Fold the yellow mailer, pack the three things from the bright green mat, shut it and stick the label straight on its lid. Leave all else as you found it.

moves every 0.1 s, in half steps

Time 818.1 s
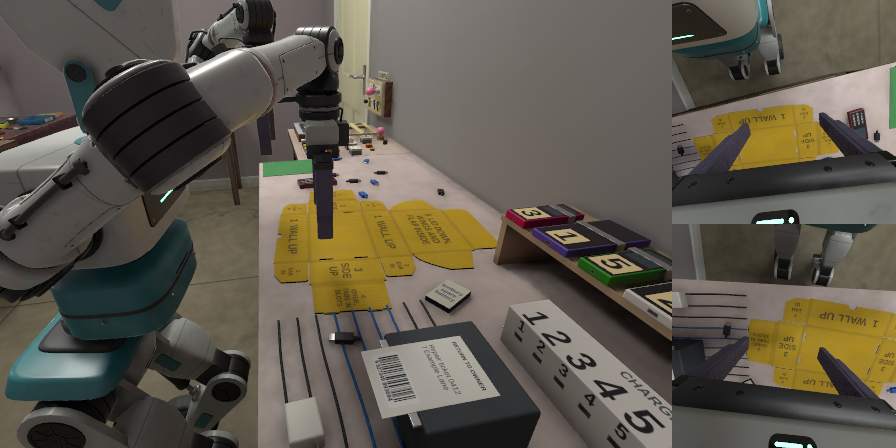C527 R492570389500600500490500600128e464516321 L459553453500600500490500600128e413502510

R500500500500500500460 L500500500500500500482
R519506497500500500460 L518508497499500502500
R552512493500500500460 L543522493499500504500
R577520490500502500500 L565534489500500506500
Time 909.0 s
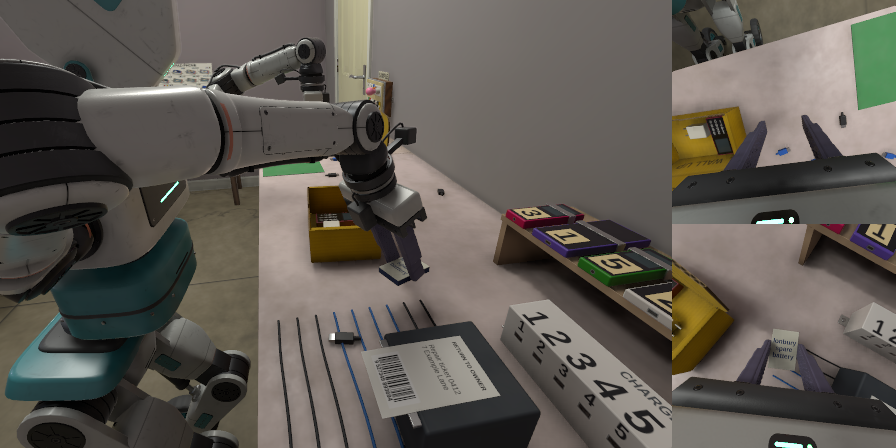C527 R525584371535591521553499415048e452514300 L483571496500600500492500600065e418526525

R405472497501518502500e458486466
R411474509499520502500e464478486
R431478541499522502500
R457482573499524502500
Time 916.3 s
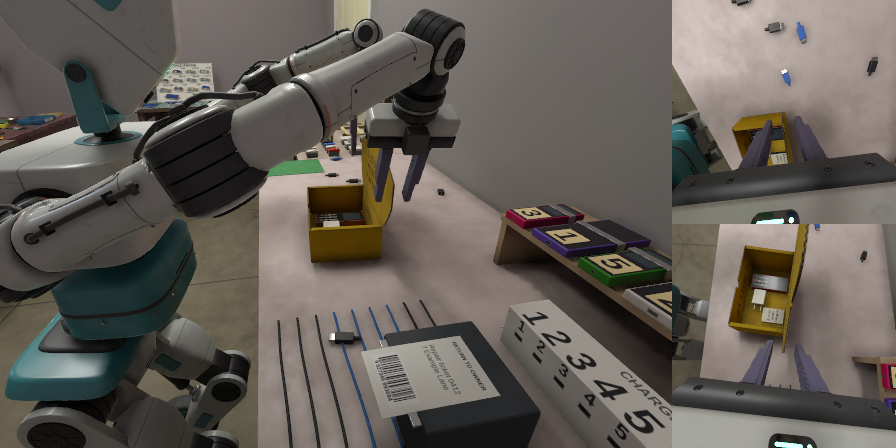C527 R524562395493591540600504508040e470524326 L517562475497600491600503508040e450523495

R500500500500500500460 L500500500500500500460
hold
hold
hold
hold
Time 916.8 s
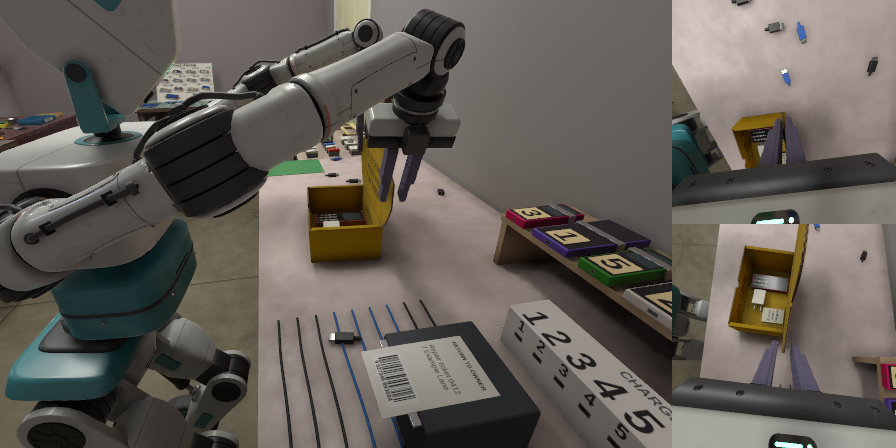C527 R524562395493591540600504508013e470524326 L517562475497600491600503508002e450523495

hold
hold
hold
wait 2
R492500500499516498500 L492500498501484498500e485492517
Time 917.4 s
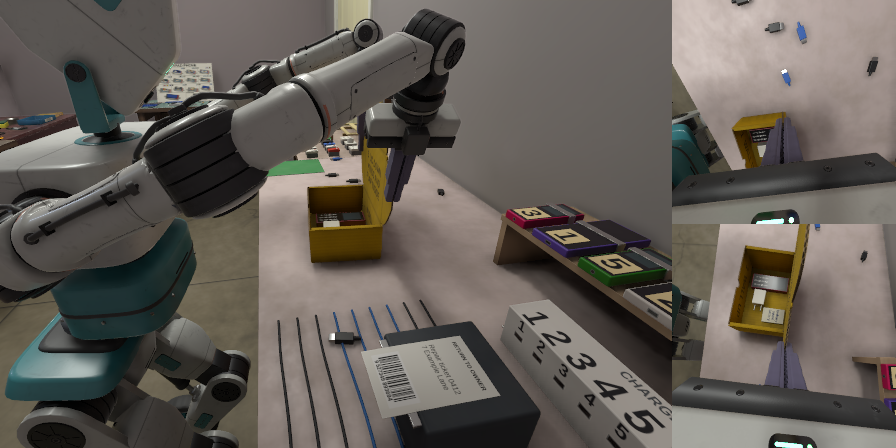C527 R524562395494591540600504507002e470524326 L517562475498600491599503510002e450523495

R483500502499532496500 L484500498501468496500
R477500502500536494500e471476446 L480500497502464494500
R477500502500534494500 L481500495502464494500
R478502504501534496500 L481500493499464496500
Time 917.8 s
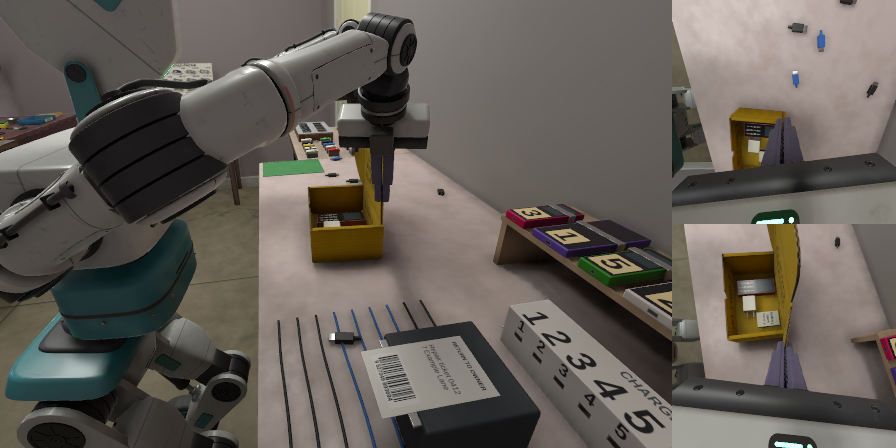C527 R519562395510591540598498479002e464520314 L512562474505600492593498537002e444522503

R480502505501536496500 L481500493499464496500
R479502507501536496500 L484500491499464496500
R479502507502536494500 L484502491499464496500e476492518
R479502507502536494500 L484502489499464496500
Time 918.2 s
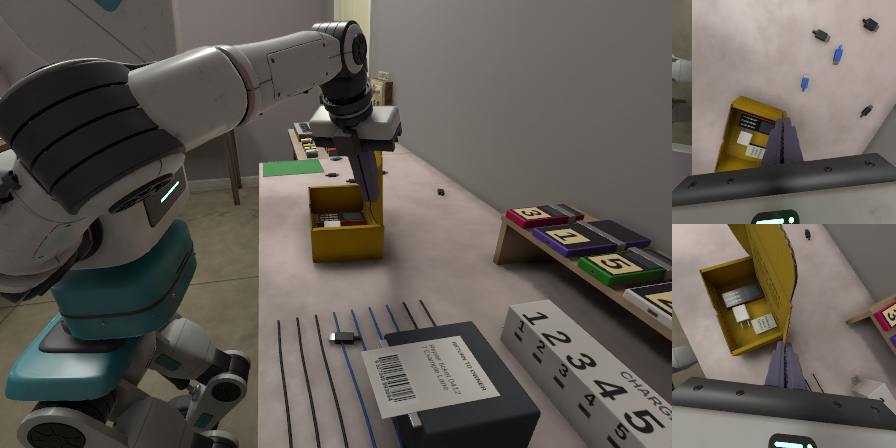C527 R514563396525590536588495452002e459515309 L509563473512599494579495561002e438521509

R481502509503534497500 L484502489497464495500
R483504510503534497500 L484502489497464495500
R482504512504536495500 L487502488497464495500
R482504512504536495500e476462518 L487502488497464495500
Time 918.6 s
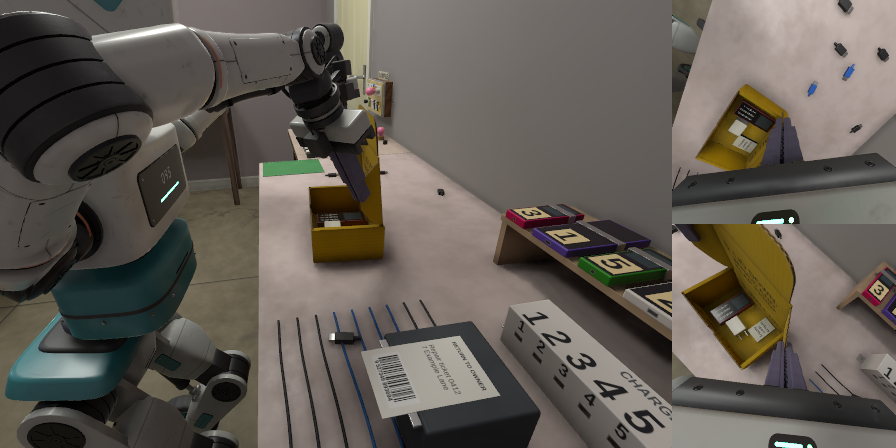C527 R510564398538587530571493430002e454509309 L505563470518598496559493580002e434520512

R484504512504534495500 L487502486497464495500
R486504513504534495500 L489504487495464495500
R488504515505536495500 L489504487495464495500e487490503
R488504515505536495500 L490504485495464495500e487486501
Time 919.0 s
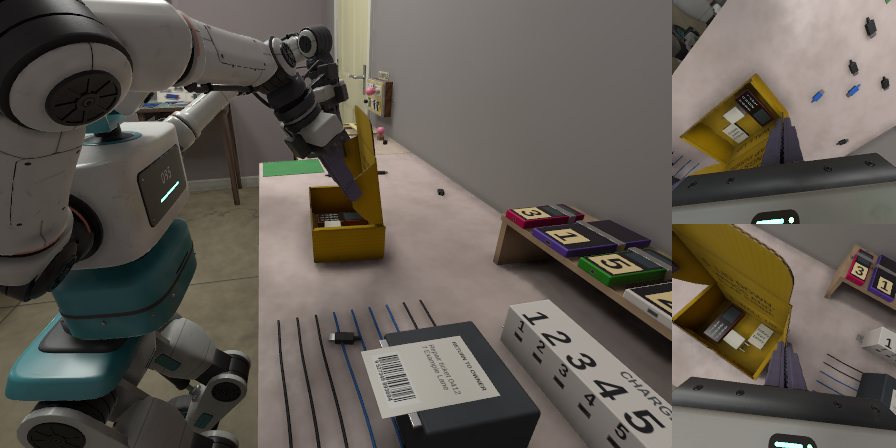C527 R507564401549584522549494413002e449501315 L503564467523597498534493594002e431519513

R488504513505534495500 L492504485495464495500
R490504514505534495500 L492504485493466494500
R491504516507536496500 L494504486493466496500
R491504516507536496500 L494504484493464496500
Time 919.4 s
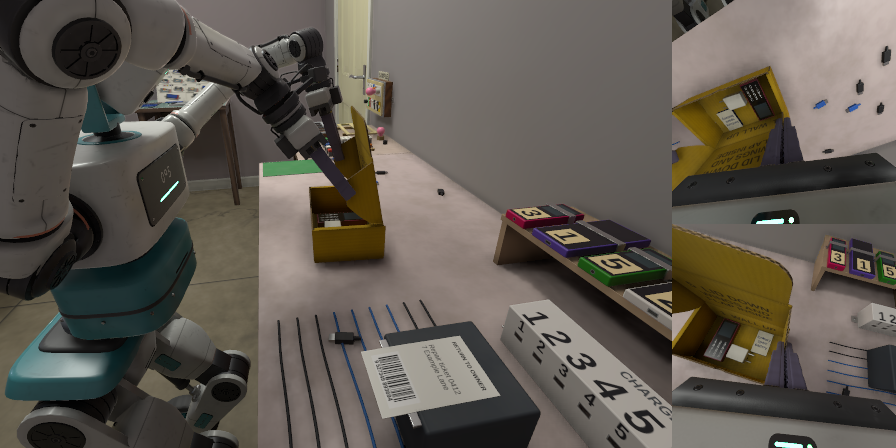C527 R505565405557582511524497403002e446495325 L501565464528596501507497600002e429517514

R493504517507536496500 L496504484493464494500
R494504515507534496500 L496504484493466494500
R494506515508532494500 L497504487492466492500e493488494
R491512510506524485500 L492510490494476484500e479492509
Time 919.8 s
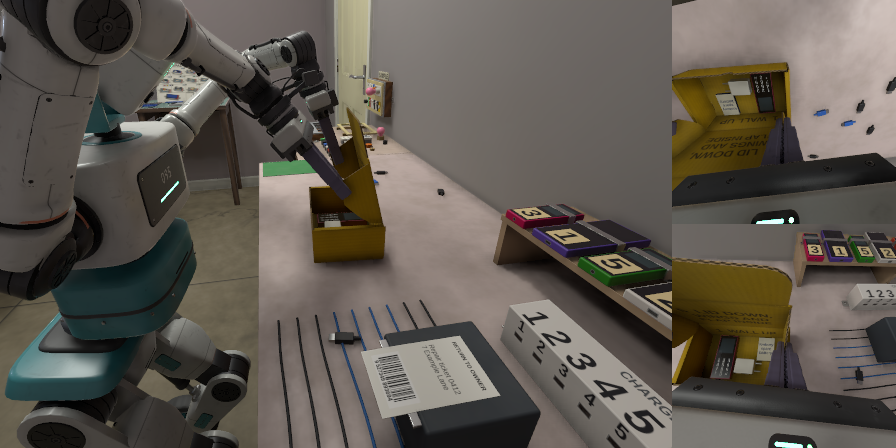C527 R504567408563578501499503400002e443491337 L501566460534594504481502598002e429515512

R486518505505512474500e484490529 L486516496499488475500
R482522497502502469500e491494518 L482520499502498469500
R483526495500496469500e499500520 L481524501505504468500
R486526492496492468500e504504522 L484524506508510469500
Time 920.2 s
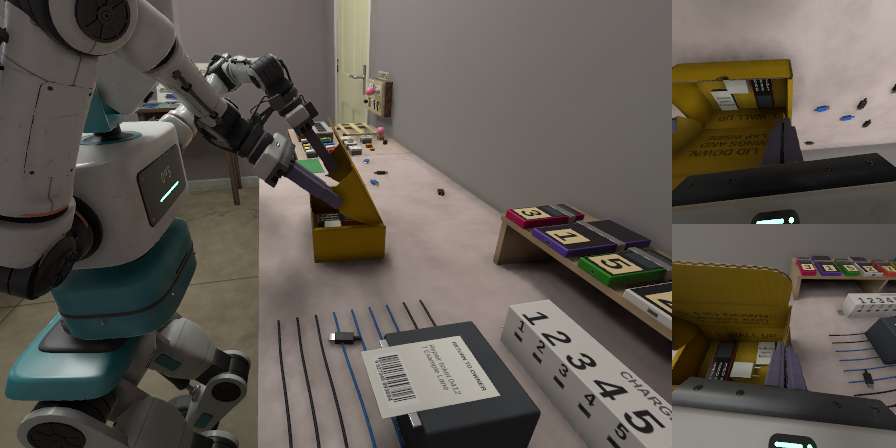C527 R500572408580560503501505400002e440489343 L497571460556583506483504598002e421517519

R488524491495488474500e516512517 L486522506509514474500
R493514494496492484500e516510509 L493514504506510485500
L498504501
hold
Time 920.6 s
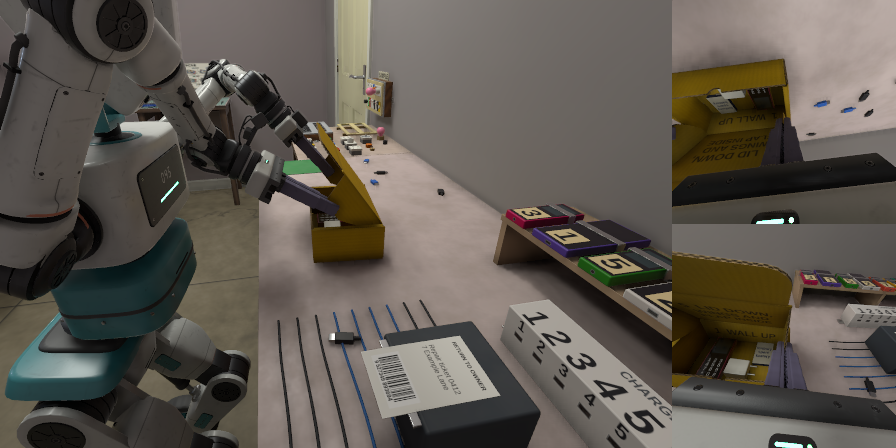C527 R499574407585552506506502400002e442491345 L495573461564577506489502599002e417521523

hold
L500500500500500500518
hold
hold
hold
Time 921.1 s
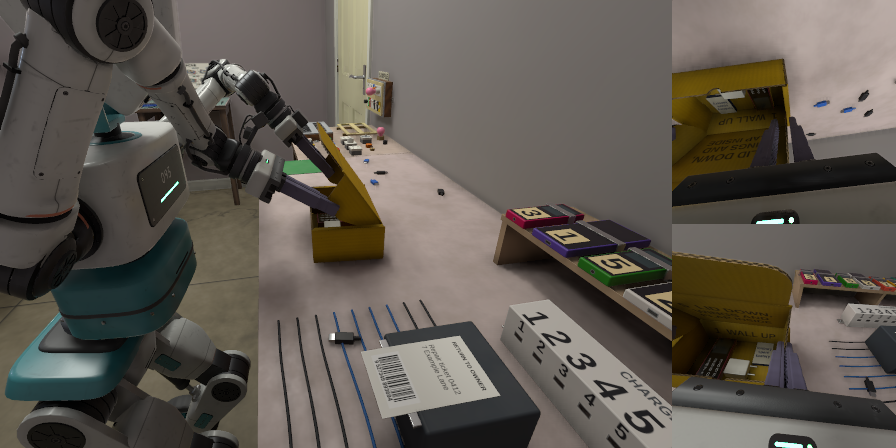C527 R499574407585552506506502400002e442491345 L495573461564577506489501599020e417521523

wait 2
L496496499
L479474500
L459450505499500502500
L452440530497500510500
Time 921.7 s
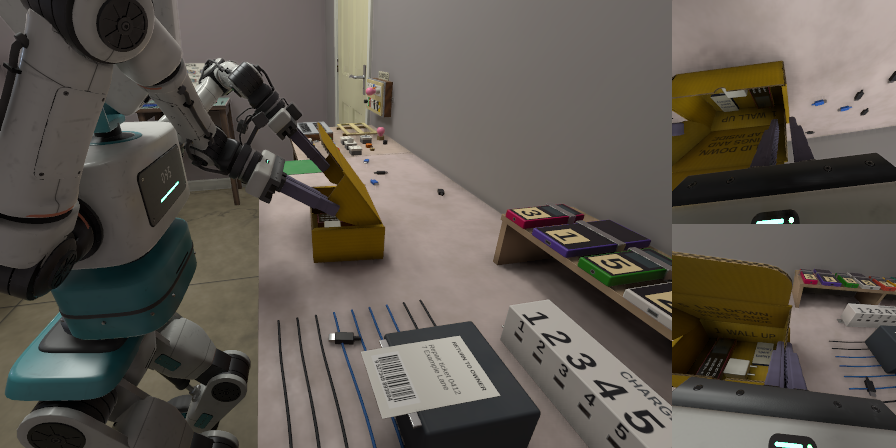C527 R499574407585552506506502400002e442491345 L491567461564577506489502599020e413520524

L460438555499500518500
L479430546499500527500
L494418521499500535500e517454467
L502414507498500539500e535438447
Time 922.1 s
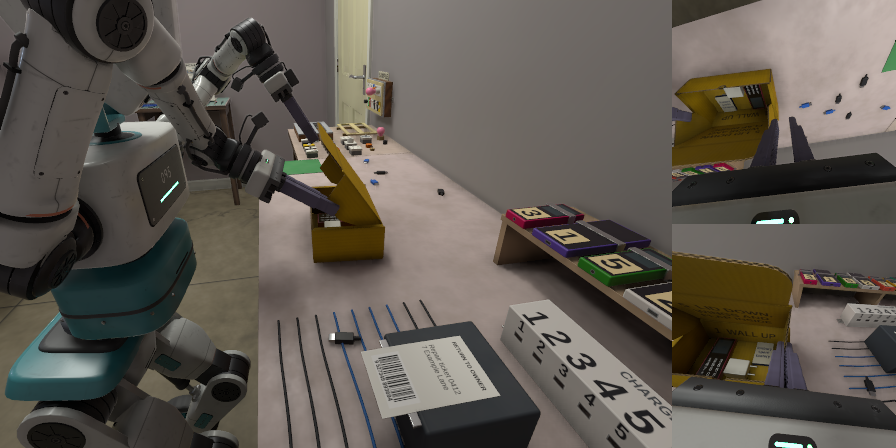C527 R499574407585552506506502400002e442491345 L485551470548588504489501599020e410517523

L504416499498500537500e546440438
L506424487498502537500e555444428
L508438469498502537500e561448415
L511468437500500531500e564460412
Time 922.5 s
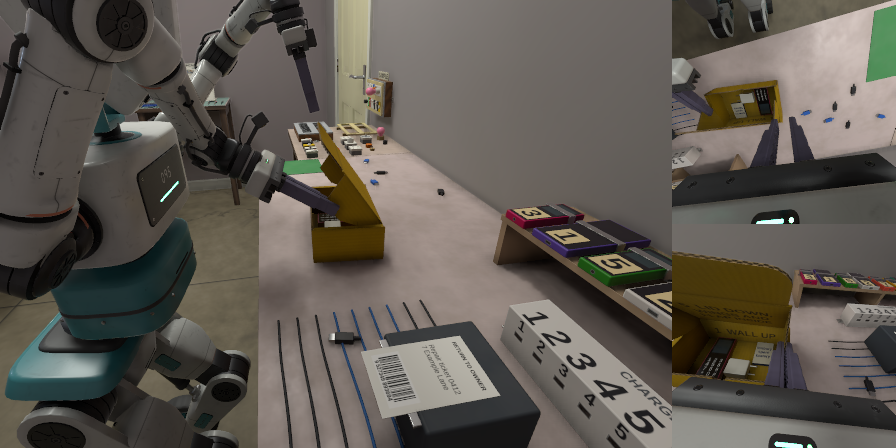C527 R499574407585552506506502400002e442491345 L486534467520598501490501600020e422504507

L511496408499500527500e564474412
L510510401498500522500e559484414
L509516413499500518500e550494424
L502528447
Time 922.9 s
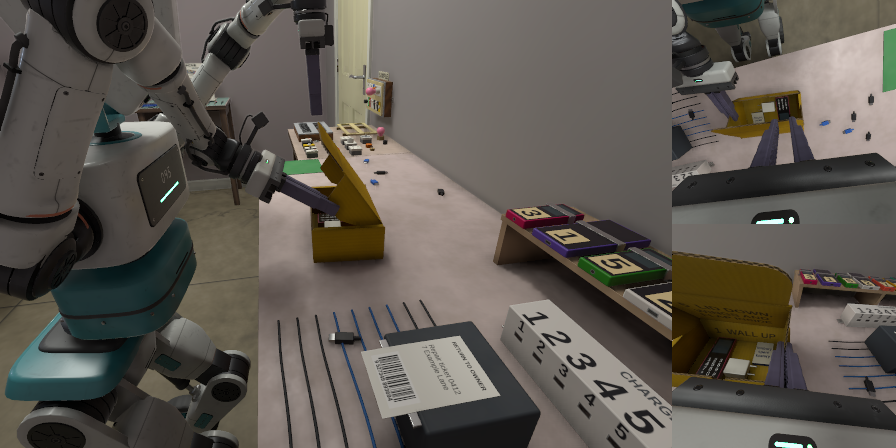C527 R499574407585552506506502400002e442491345 L488535446502600500491500600020e435500489

L495536480501500496500
L486536498501500482500
L477532500502500471500
L476536498503500468500
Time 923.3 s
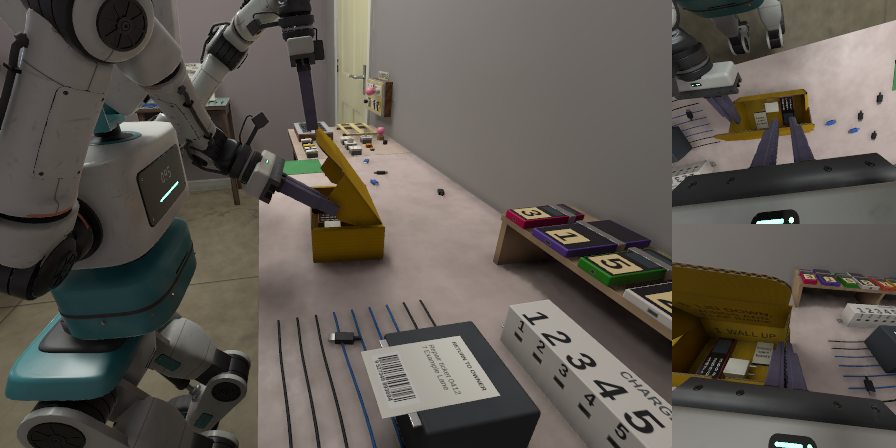C527 R499574407585552506505502400002e442491345 L485542444514599502491500600020e430501496

L480540499503500466500e448502552
L486546498503500466500e452504547
L492548500503500468500
L498548501502500471500
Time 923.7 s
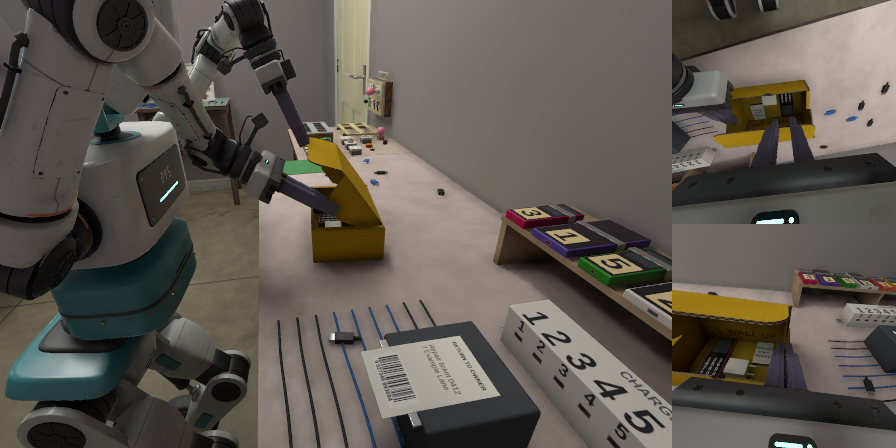C527 R499574407585552505505502400002e442491345 L481551443540591504490500600020e420502506

L502546501502500478500
L508546500501500488500
L512542501
L510526501
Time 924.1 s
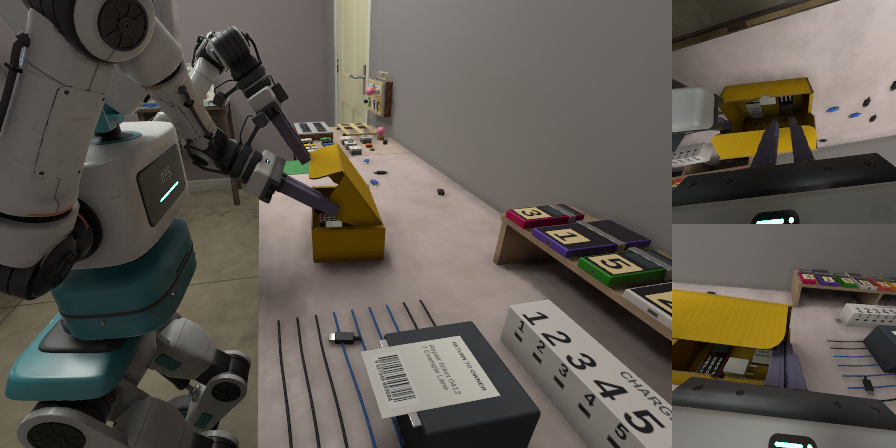C527 R499574406585552505505501400002e442491346 L482560443551586505490500600020e419504509

hold
hold
hold
R499500504502498501518
hold
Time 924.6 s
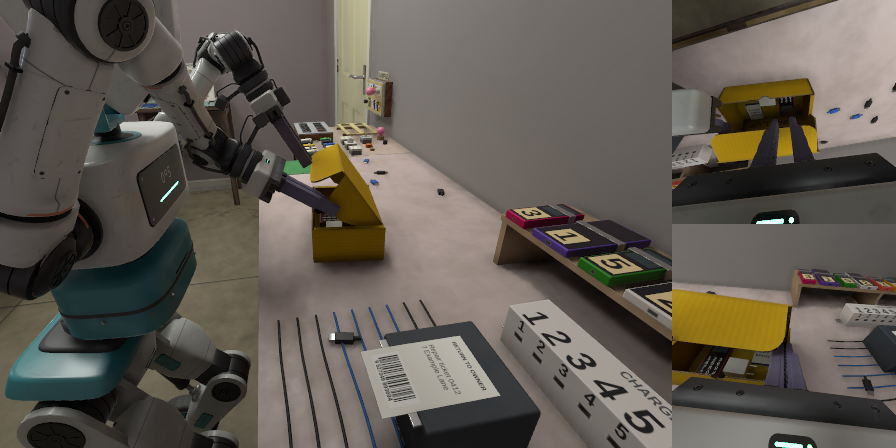C527 R499574407585552504504501400002e442491346 L482561443550586505490500600020e419505509

hold
hold
hold
hold
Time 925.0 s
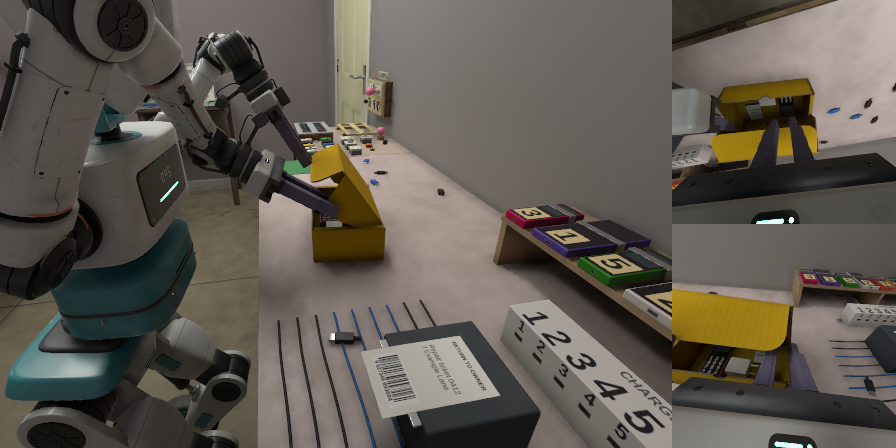C527 R499574407585552506505502400020e442491345 L482561443550586505490500600020e419505509

R485498494500498500500
R455492483502498501500
R453484466506492508500
R481480447510484517500
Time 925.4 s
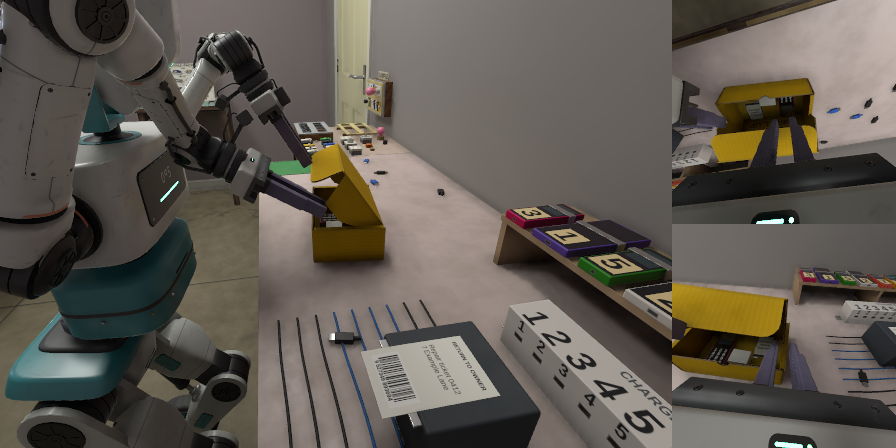C527 R492572403584554510509504400020e440489338 L482561444550586504491501600020e419505509

R512484447514478525500
R532492467516476525500e523572340
R543498487514476525500e528582377
R551502495514476525500e519572414
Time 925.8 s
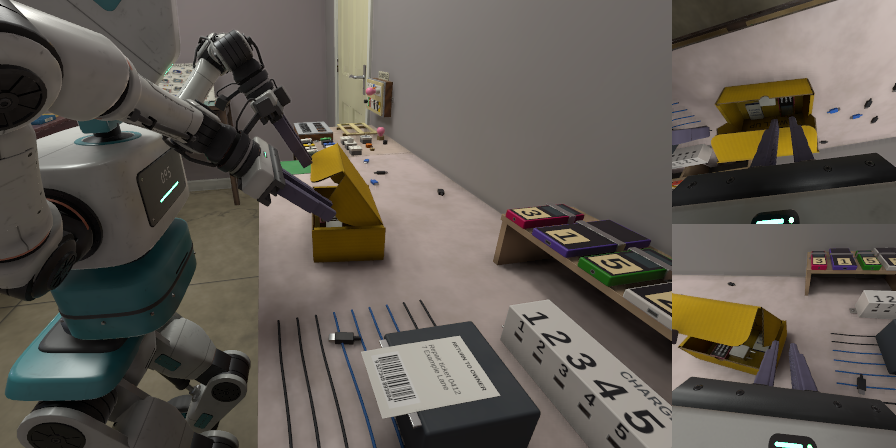C527 R497570395569566530524518405020e443502304 L483561443550586505490500600020e419505510

R554502500514476525500
R556502501515478523500
R556502501515476523500
R556502501515476523500
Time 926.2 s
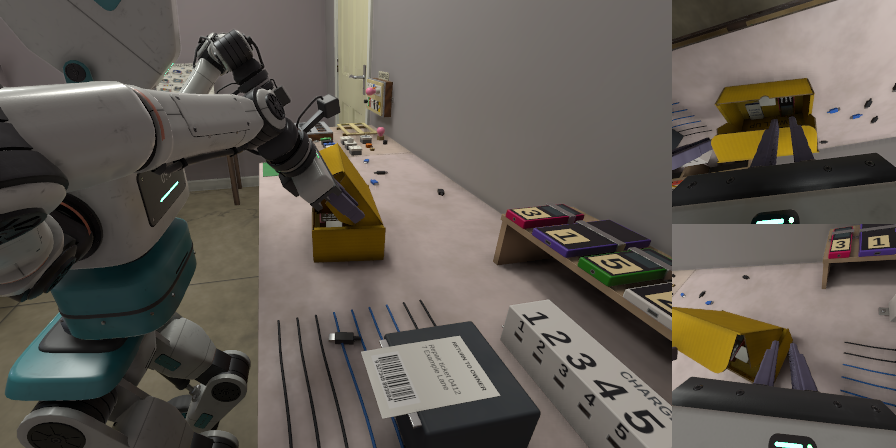C527 R509570396548573549535535413020e448516293 L482561443550586505490500600020e419505509

R555504505516476523500
R553504510516476523500
R549502526515476523500
R540502552513476520500
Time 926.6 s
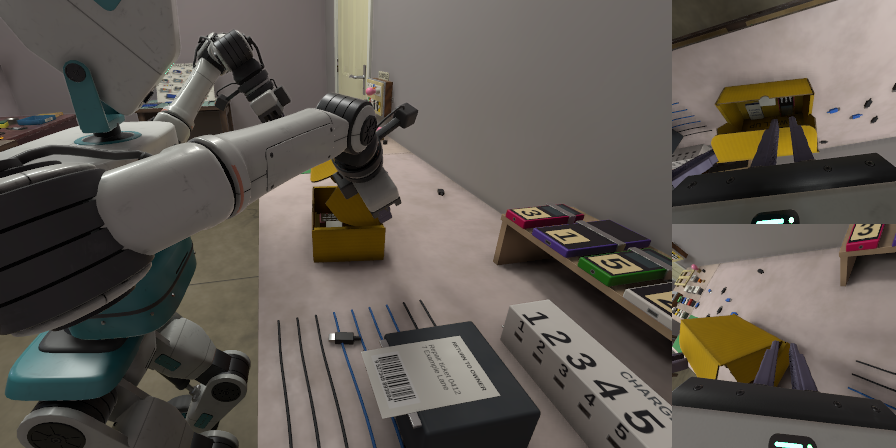C527 R521571398524573564542552426020e459528296 L482561443550586505490500600020e419505509

R526502578512482516500
R510500594509488513500
R501498602506490508500
R498498605506492508500
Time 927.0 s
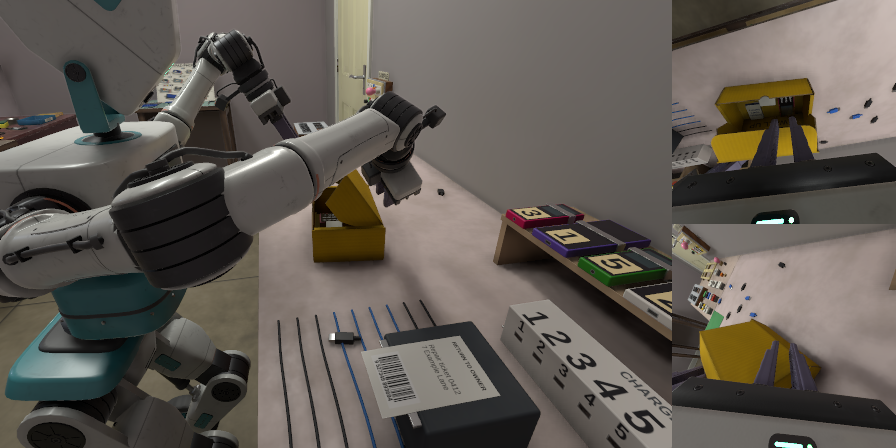C527 R524571418508570571544562435020e470533314 L483561443550586505490500600020e419505509

R498500605506492508500
R498500605506492508500e522506595
R498500597506494508500
R500500585507494506500
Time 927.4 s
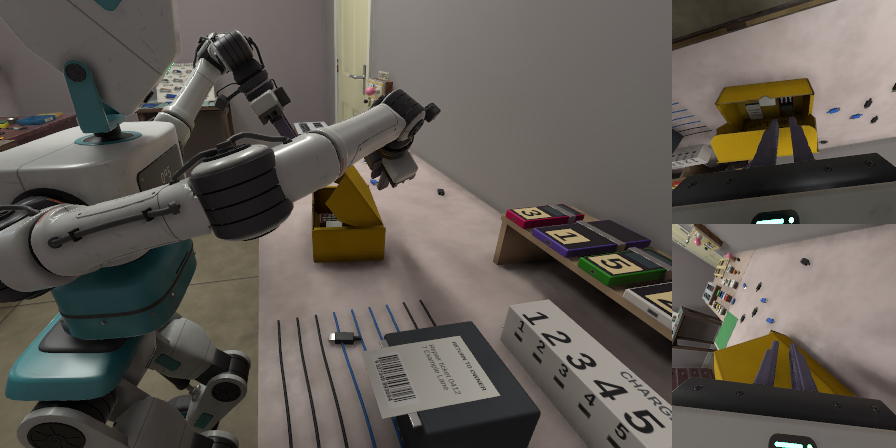C527 R523571441498567574543568440020e475535335 L483561443550586505490500600020e419505509

R501500558505496504500
R499500525
hold
hold
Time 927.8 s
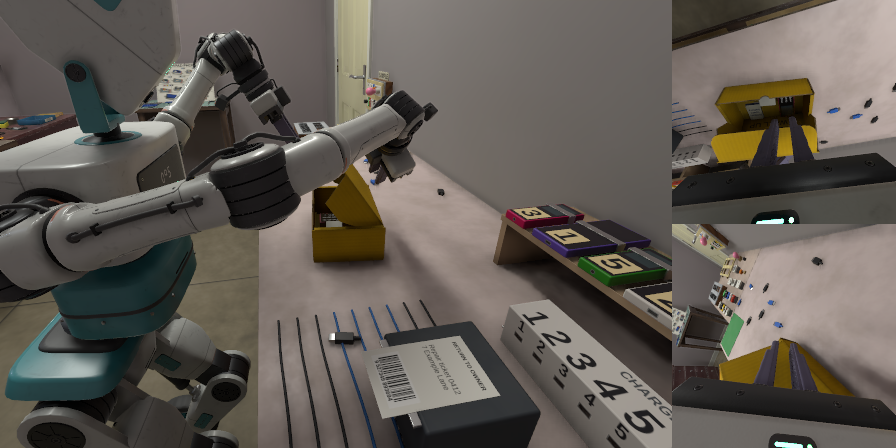C527 R523571449496565576543570443020e476536343 L483561443550586505490500600020e419505509

hold
R496506499500500500540
R492510498500500500540
R490512497500502500540
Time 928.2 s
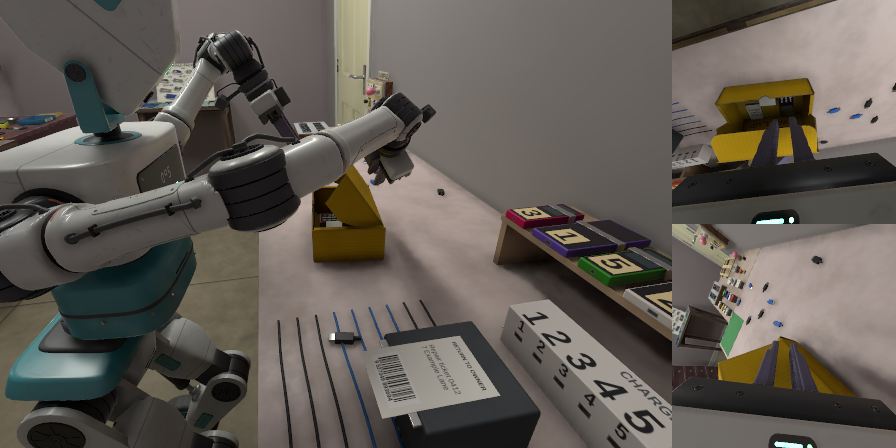C527 R522572449496565576543570443026e476537341 L483561443550586505490500600020e419505509

R490512499500502500540
R488512499500500500540
R488512499500500500540
R490512497500500500535
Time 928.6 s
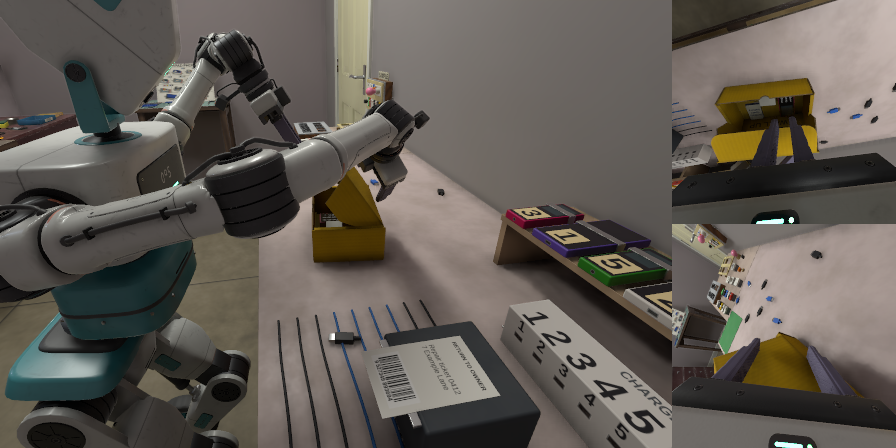C527 R520575449497565576543570442099e476537338 L483561443550586505490500600020e419505509

R488512499 L500504500
R488512499496492493500 L502516501500506500500
R488510499494486484500 L502528501499510502500
R487510501492484483500 L502532501e502508507
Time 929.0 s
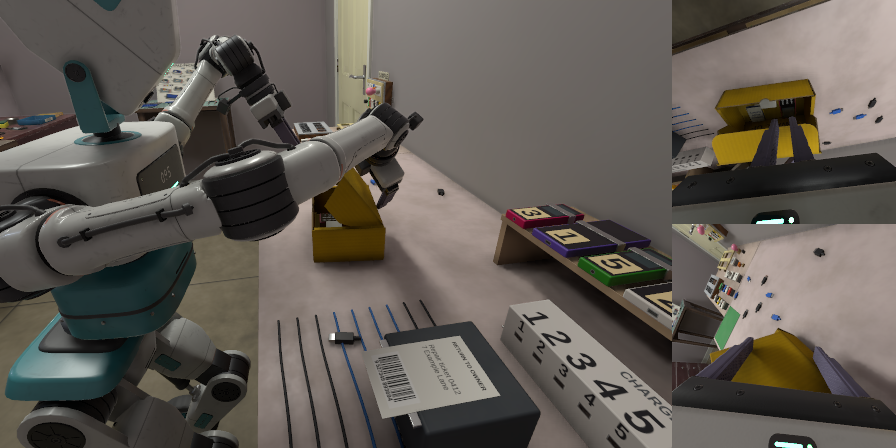C527 R518576448497566575549566443112e476537337 L482564443550587502494500600020e420507511

R487512501493486488500 L500532500501502502500
R487512501492488490500 L504532501501502504500
R489512501492490492500 L510532501500500506500
R489512501492490492500 L514530502500500506500
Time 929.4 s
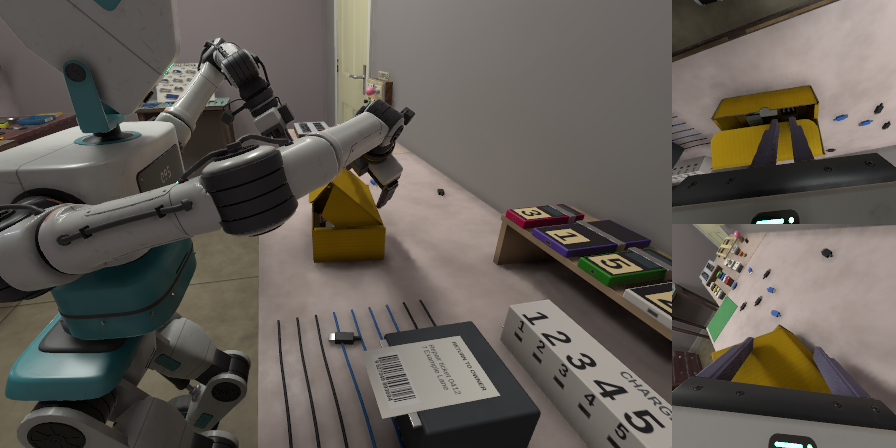C527 R516577448497569572558559445112e476535338 L483571443546589502495500600020e422508511

R489514501490490491500 L516530500500500506500
R489516501488490492500 L518528501498500508500
R490516499488488492500 L518526501498500508500
R492514500484488489500 L510528503500500508500
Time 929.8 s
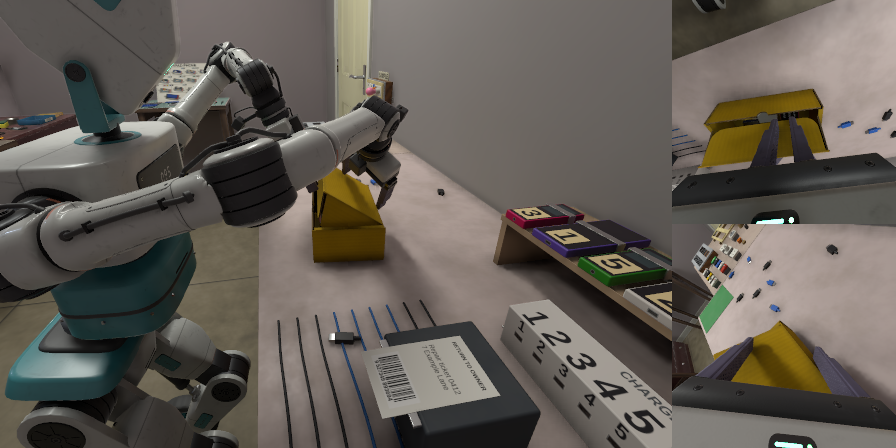C527 R515579448497574567565553445112e475534340 L486577444540591502495500600020e426510510

R492516500482488489500 L500528500500500506500
R492518500482488491500 L490526499500500506500e504502499
R494518500486490492500 L485524500500500508500e502502499
L492514500e502502501
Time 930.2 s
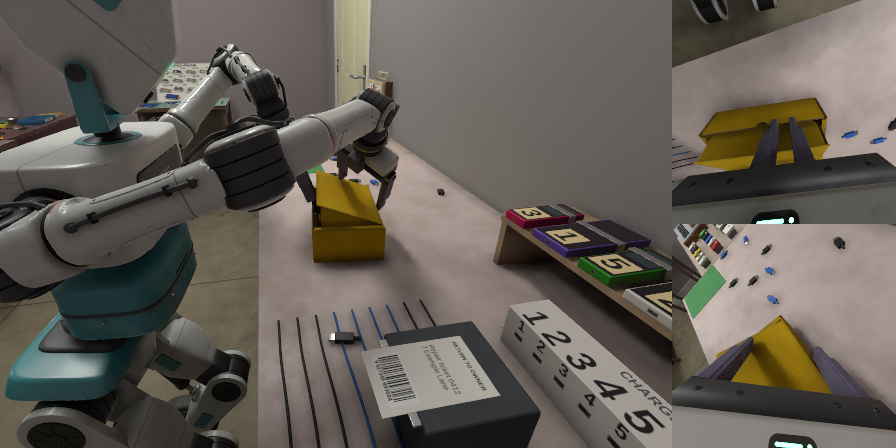C527 R514581448497581559572542445112e474532346 L483583444534594502495500600020e428511510

hold
R498506499498498499500
hold
L501498502
